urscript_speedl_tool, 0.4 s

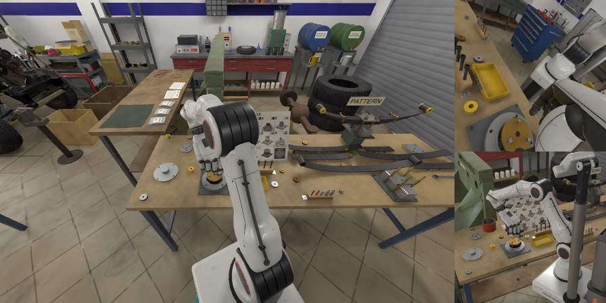R -68 601 519, -1 100 1, 52 1 -86, 49, tips 21 18 177, 21 115 178, 9 62 105, -14 57 94, -31 55 84. Base. Camera 720, 0 69 73, 100 0 0

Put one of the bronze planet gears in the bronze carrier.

speedl(in_tool([-0.001, -0.002, -0.015, 0.00, 0.00, 0.00]), a=5)
rq_move(163)
set_thumb([0.000, 0.000, 0.000])
set_index([0.000, 0.000, 0.000])
set_middle([0.000, 0.000, 0.000])
set_ring([0.000, 0.000, 0.000])
set_little([0.000, 0.000, 0.000])
set_base([0.000, 0.000, 0.000])
